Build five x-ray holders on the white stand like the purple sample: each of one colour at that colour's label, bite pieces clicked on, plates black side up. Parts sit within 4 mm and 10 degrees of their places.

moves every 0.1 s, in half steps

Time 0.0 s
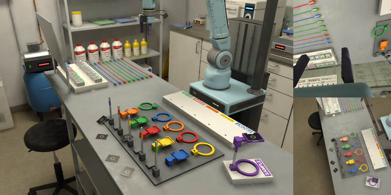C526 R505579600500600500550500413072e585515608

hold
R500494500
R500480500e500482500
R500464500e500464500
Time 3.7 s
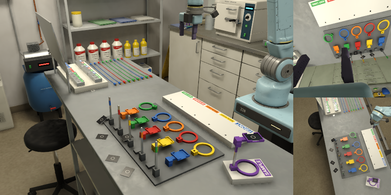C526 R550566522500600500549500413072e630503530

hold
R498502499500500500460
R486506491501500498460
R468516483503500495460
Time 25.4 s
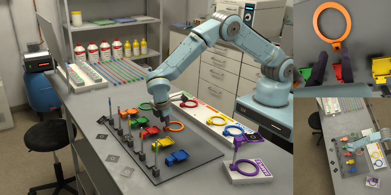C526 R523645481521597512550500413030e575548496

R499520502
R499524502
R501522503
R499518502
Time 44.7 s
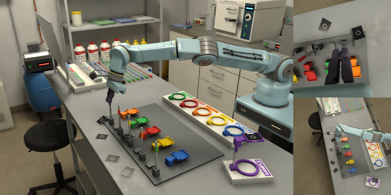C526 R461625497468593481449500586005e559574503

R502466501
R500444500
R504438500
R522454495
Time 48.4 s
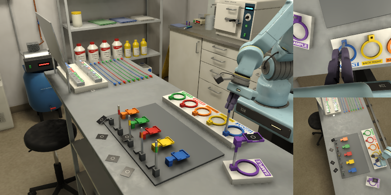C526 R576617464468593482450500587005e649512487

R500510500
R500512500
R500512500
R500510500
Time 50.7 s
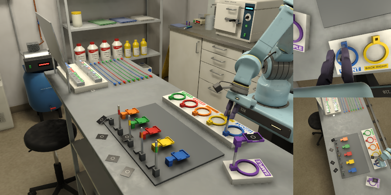C526 R576625464468593481450500587015e642513485

R499484502
R496466503
R499458502
R496462498500500500505
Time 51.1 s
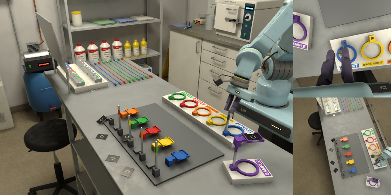C526 R576618464468593481450500587015e647512487

R480478486
R458492472
R428500451503500499500
R408500437502500496500
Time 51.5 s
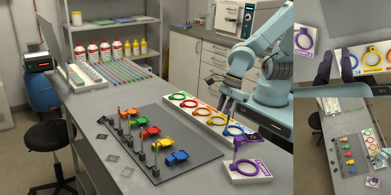C526 R567616458468593482451500587020e645516479

R395502427502500496500
R390500424
R386500422501500498500
R388500423501500498500
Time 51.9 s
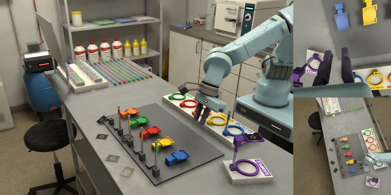C526 R540616440470594484451500587020e631532463

R396500429501500498500
R403500433
R412500439500498500500
R422500446501498498500
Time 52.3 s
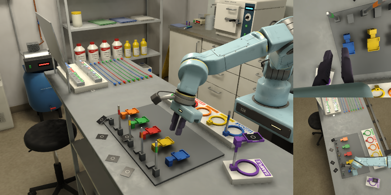C526 R520616426472595485451499587020e613549457

R428498451
R436498457
R449500463
R467500476500500500500
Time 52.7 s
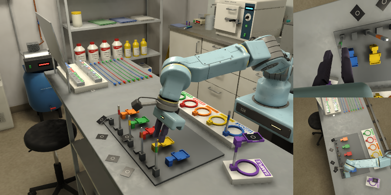C526 R507616418472595486451499587020e597563458

hold
hold
hold
R501514498
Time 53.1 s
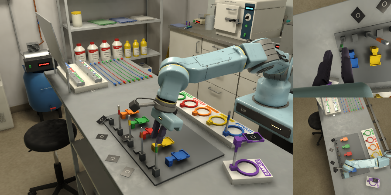C526 R506617417472595486451499587020e595565459

R501526498
R502530496
R502526496
R502522496
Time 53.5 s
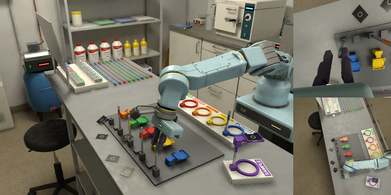C526 R506623417472595486451499587020e595567457

R501518498
R500512500
hold
hold
R501498498500500500480
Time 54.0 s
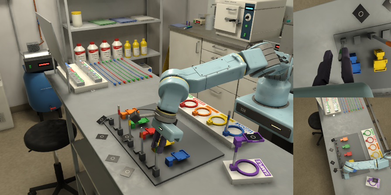C526 R506625417472595486451499587020e595569457

hold
R500500500
hold
hold
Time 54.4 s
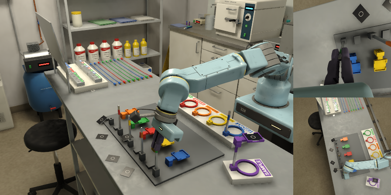C526 R506625417472595486451499587005e595568457

hold
hold
hold
R500484500
R500466500
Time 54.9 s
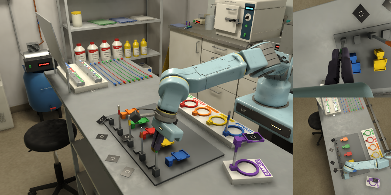C526 R506623416472595486451499587005e595568457

R499446502
R500438504
R504452524
R508478548
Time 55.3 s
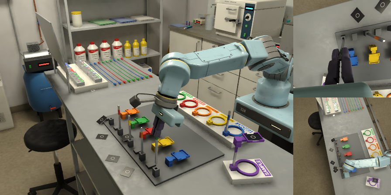C526 R507612419472595486451499587005e596562459

R514494575
R519498597
R521500616
R523500626
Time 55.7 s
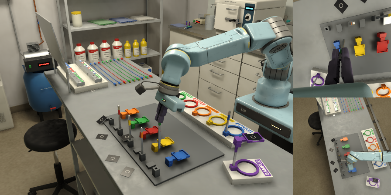C526 R510611435472595485451499587005e604548463

R524500633
R523500635
R522500636
R523500635
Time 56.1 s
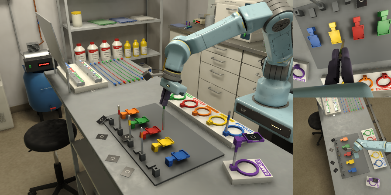C526 R516612468472595485450499587005e607533475

R524500637
R523500635
R523500635
R523500635
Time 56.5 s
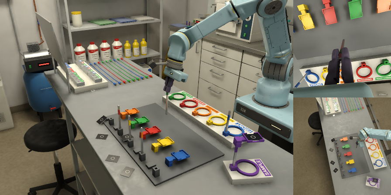C526 R522612498473595485450499587005e606523490

R524500633498500499500
R525500635
R523500630
R521500625
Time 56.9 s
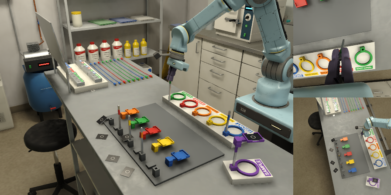C526 R528612527473595484450500587005e603517506

R517500601
R514502573
R508504539
R502506514
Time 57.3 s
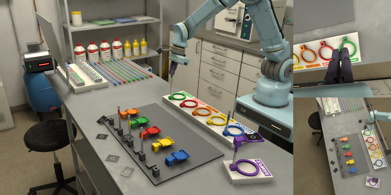C526 R531612543473595484450500587005e600516515

R499506502
hold
R500500500
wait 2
R500502500
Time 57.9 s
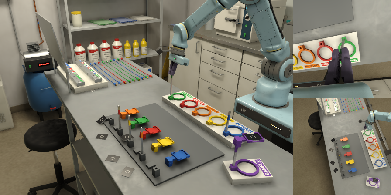C526 R531613544473595484450500587005e600517515

R502506501
R502510501
R500510500
R499510502
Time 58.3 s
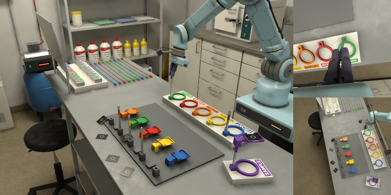C526 R531615544473595484450500587005e599517515

R499512502
R500512500
R500510500
R502510501
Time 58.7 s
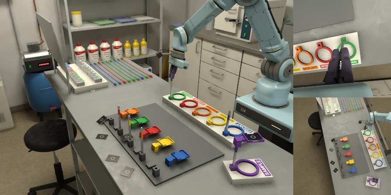C526 R531618544473595485450500587005e597518515

R500510500
R500510500
R500510500
hold
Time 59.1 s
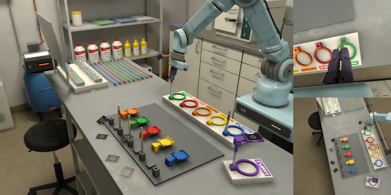C526 R531620544473595484450500587005e596519515

R500502500
hold
hold
R500512500
R500522500
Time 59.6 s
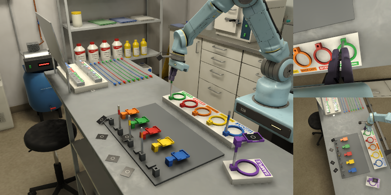C526 R531621544473595485450500587005e595519515

R500522500
R500518500500500500510
R500510500500500500509
hold
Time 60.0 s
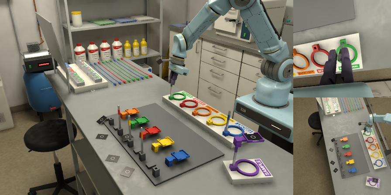C526 R531625544473595485450500587015e593521516

hold
hold
hold
R499484502
R498468504
